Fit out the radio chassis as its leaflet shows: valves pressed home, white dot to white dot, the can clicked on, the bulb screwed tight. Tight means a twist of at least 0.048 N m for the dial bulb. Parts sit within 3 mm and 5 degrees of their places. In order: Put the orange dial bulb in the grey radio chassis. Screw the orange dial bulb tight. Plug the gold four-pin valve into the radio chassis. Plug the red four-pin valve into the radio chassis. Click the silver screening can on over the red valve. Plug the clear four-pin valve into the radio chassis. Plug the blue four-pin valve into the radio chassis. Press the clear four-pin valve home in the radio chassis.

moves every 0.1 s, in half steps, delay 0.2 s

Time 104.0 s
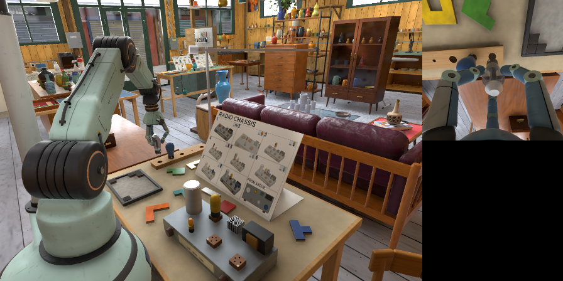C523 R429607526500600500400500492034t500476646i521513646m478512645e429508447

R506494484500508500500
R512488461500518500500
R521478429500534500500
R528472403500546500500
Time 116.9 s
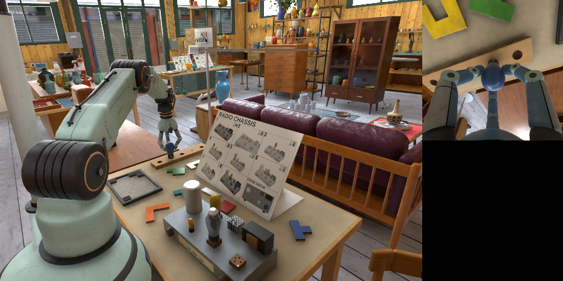C523 R442619536500600500402500520035t500475646i523513646m478513646e435525455

R500456500
R499452502
R500458500
R500472500
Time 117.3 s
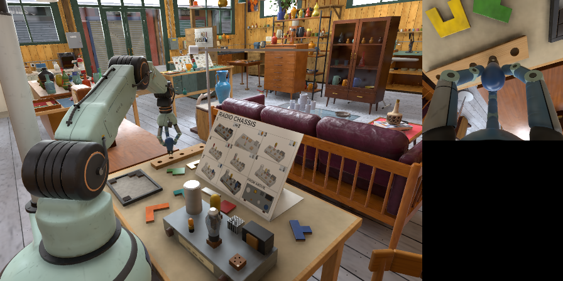C523 R442612536500600500402500520035t500475646i523513646m478513646e435522454

R500486500
hold
hold
hold
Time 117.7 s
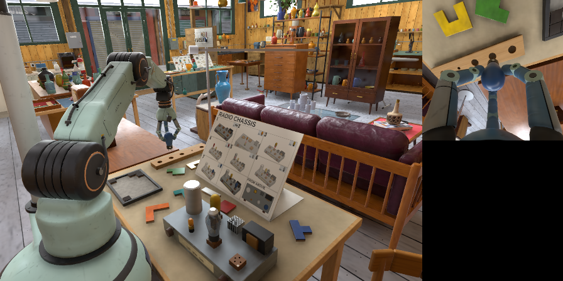C523 R442607536500600500402500520035t500475646i523513646m478513646e434519452

R510496482
R522492461500502500500
R539484433500506500500
R552478408498506499500
R561474394498506499500
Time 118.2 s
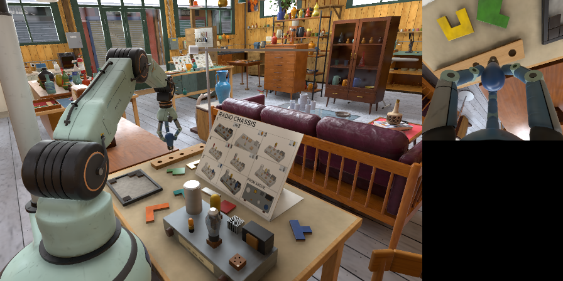C523 R444606532500600500402500520035t500475646i523513646m478513646e436514450

R562476390500508500500
R563476388499508502500i470485483m529482482
R562474390497506500500
R562474390497506500500
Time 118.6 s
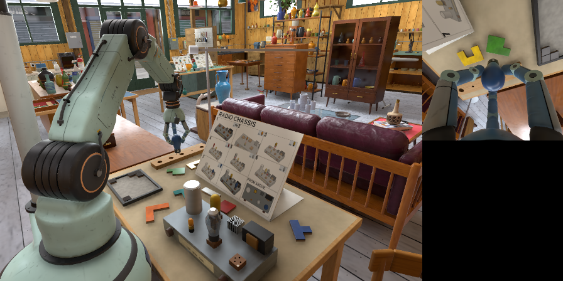C523 R457601511500600501403500526035t500475646i523513646m479513646e442496436

R562476390498508499500
R565476390498508499500
R564476391496506499500
R564474391496506499500
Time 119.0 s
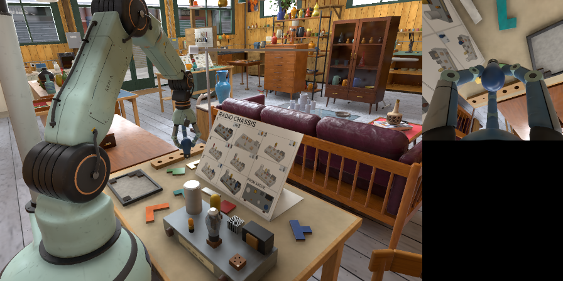C523 R470596486500600501405500531035t500475646i522514646m478512646e446483419

R564474391498508499500
R564476391498508499500
R565476390497506500500
R564476391497506500500
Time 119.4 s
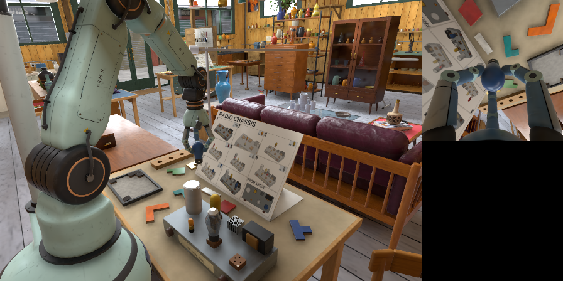C523 R484591463501600500407500536035t500475646i522514646m478512646e448475404

R562476390498508499500i471483483m530484481
R557482386498508499500
R549490384497506500500
R539500381497508500500
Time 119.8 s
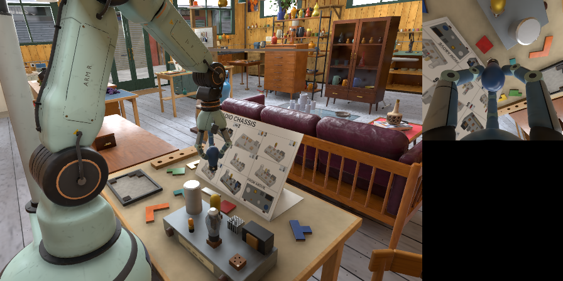C523 R498586439500600500409500541035t500475646i522514646m478512646e448470390

R530508378497508497500
R520516375497506497500
R512520374498506499500
R511524373497508500500
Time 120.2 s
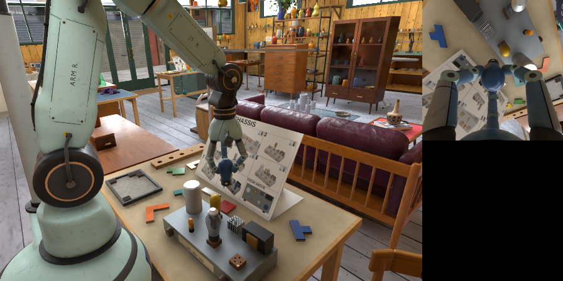C523 R507586413501600500411501546035t500475646i523513646m478512646e446468381

R511526376497508500500
R512534381498508499500
R511540391497506497500
R507540424496506499500
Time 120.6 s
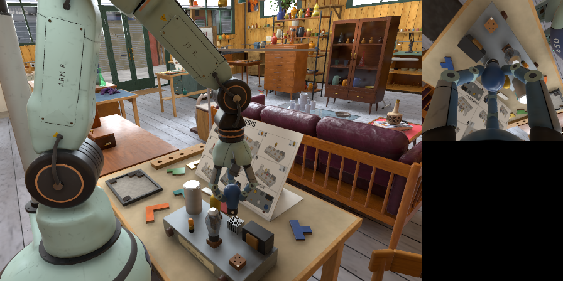C523 R509591385501600500414501550035t500475646i523513646m478513646e447467375

R504536464
R502524488
hold
hold
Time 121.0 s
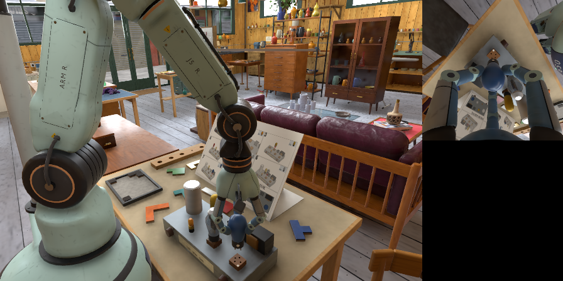C523 R510599369501600499416501554035t500475646i523513646m478513646e454469372

hold
hold
R500512497
R500522494497500500500
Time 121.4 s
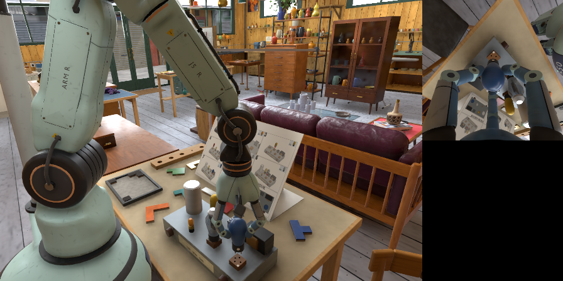C523 R510600368501600498416502554035t500475646i523513646m478513646e455470372

R501524496
R498520499
R500516500
R500514500
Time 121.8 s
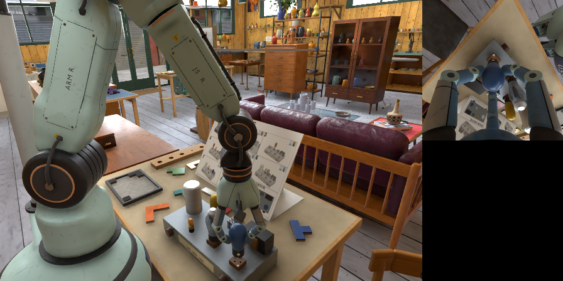C523 R511604368501600497416503554035t500475646i523513646m478513646e458471372

hold
hold
R500514500
R500522500
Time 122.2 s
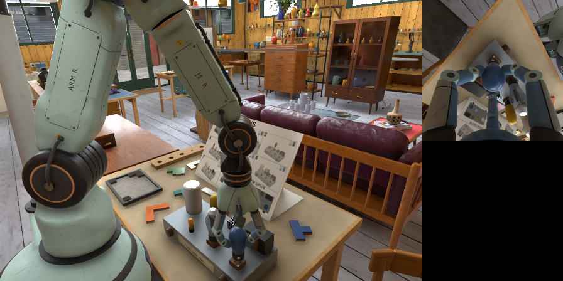C523 R510606367501600497416503554035t500475646i523513646m479513646e460472372

R499530502
R499534502m528483483
R500518500i473489485
R498506499
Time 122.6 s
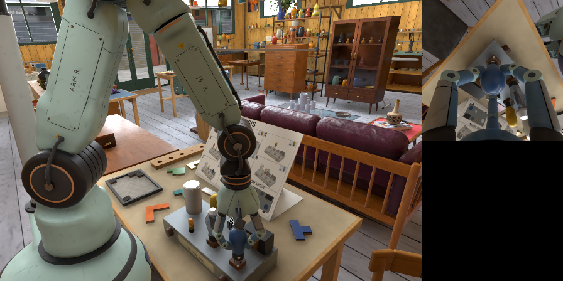C523 R510609368501600497416503554031t500477645i521509645m479513645e463473372

R498494499
R500484500
R500484500
R500490500
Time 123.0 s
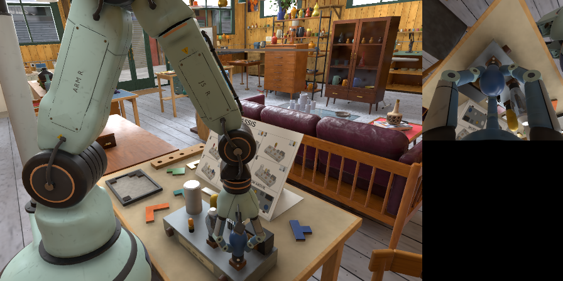C523 R510610368501600497416503554032t500477645i520510645m478512645e463473372

Rm530482481
hold
hold
R500508500i473490485
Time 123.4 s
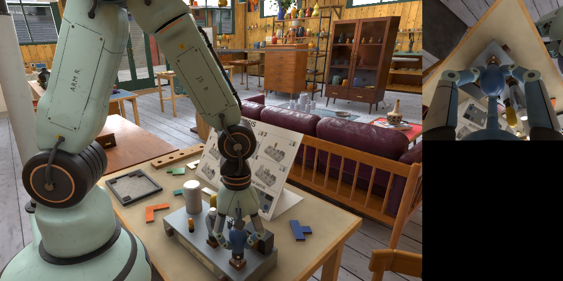C523 R510608368501600497416503554031t500477645i521510645m478513645e462472372

R500516500
R500518500
R498520499
R498516499
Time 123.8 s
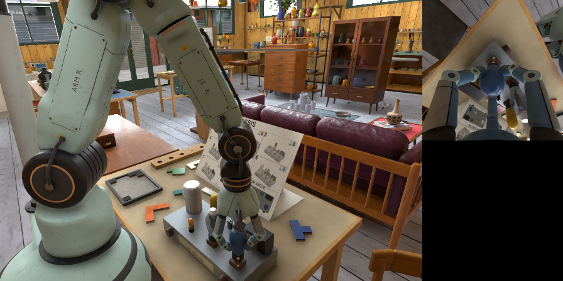C523 R510610368501600497416503554031t500477645i520510645m478512645e463473372

R500508500
R500490500i474490486m530483482
R500474500
R501474498
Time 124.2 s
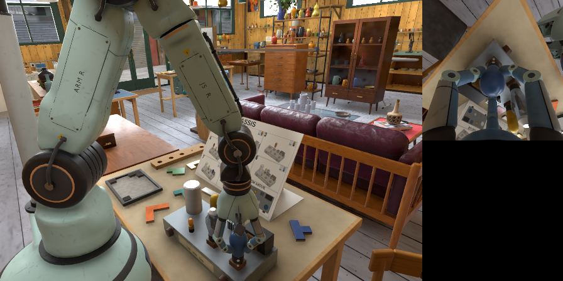C523 R510611368501600497416503554031t500477645i520510644m478512645e465474372

hold
R500498500i473490485m530481480
hold
hold
